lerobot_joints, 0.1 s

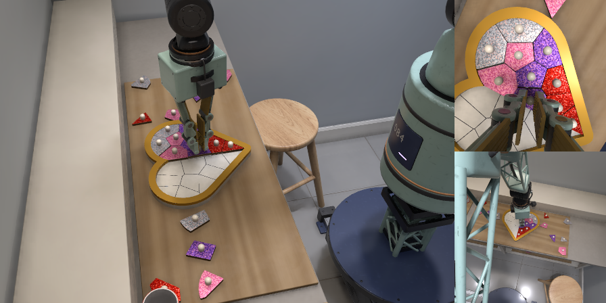R joints 2 37 121 0 22 69, 675 -28 58, 0 0 -100, -94 -33 0, 11. Torso joints 78. Base. Camera 772 752 783, -15 -70 -70, -98 22 -1
{"j1.pos": 2.4, "j2.pos": 37.1, "j3.pos": 121.0, "j4.pos": -0.3, "j5.pos": 21.8, "j6.pos": 68.5, "grip.pos": 6, "t1.pos": 77.7, "forward.pos": 0.0, "left.pos": 0.0, "turn_left.pos": 0.0}

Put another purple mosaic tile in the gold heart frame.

{"j1.pos": 2.4, "j2.pos": 37.3, "j3.pos": 121.0, "j4.pos": -0.4, "j5.pos": 21.6, "j6.pos": 68.7, "grip.pos": 0, "t1.pos": 77.7, "forward.pos": 0.0, "left.pos": 0.2, "turn_left.pos": 0.0}
